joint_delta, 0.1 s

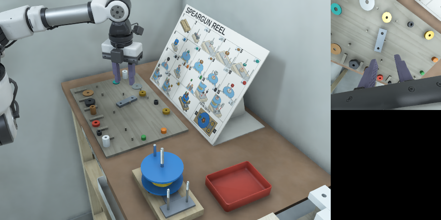R joints -77 97 79 113 78 97 110, 656 146 974, 0 -1 -100, 54 -84 1, 37. Torso joints 615. Base. Camera 191 -638 1503, 51 64 -58, 78 -62 0

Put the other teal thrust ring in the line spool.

R487493520420529503577500 B500500500
